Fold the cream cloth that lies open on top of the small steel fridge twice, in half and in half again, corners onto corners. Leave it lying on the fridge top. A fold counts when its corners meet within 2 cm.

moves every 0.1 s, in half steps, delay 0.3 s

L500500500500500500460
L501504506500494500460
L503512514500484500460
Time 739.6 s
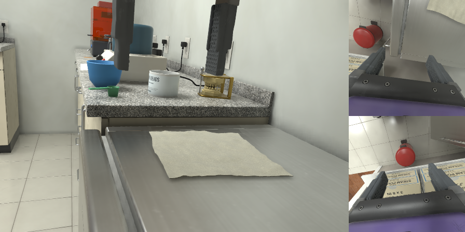C516 R408508273500600500594500534094e345437313 L503510324500600500594500534094e446436371

L505520522500474500500
L504524528500468500460
L504526531500466500473
L506528532500464500500
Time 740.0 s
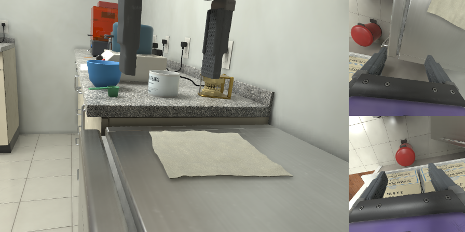C516 R408508273500600500594500534094e345437313 L503512326500600500591500542080e446436371

L506528532500462500500
L506528532501462498500
L506526532503464499500
L506528532502464501500
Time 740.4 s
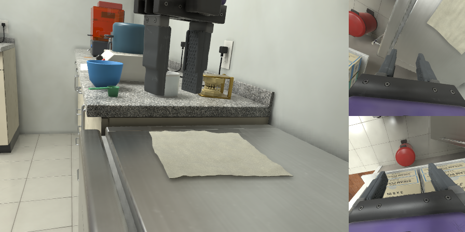C516 R408508273500600500594500534094e345437313 L505518333500600500576500565046e446435373

L507528530500464500500
L508528533500464500500
L506528532500462500500
L506528532500462500500
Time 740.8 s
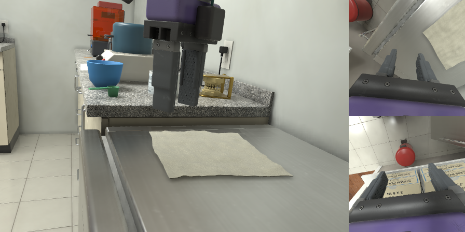C516 R408508273500600500594500534094e345437313 L506524340500600501555499584046e446436374

L506528532500464500500
L506528532501464498500
L504528531501464498500
L506526532500464500500
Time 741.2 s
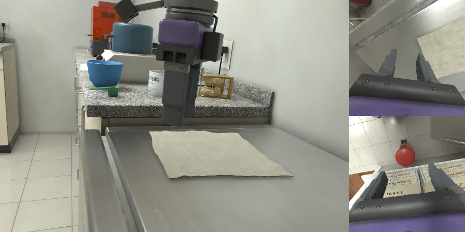C516 R408508273500600500594500534094e345437313 L508531347500600501529499596046e448436375

L506528532500464500500
L506528532502464501500
L505524527500468500500
L505518522500472500500
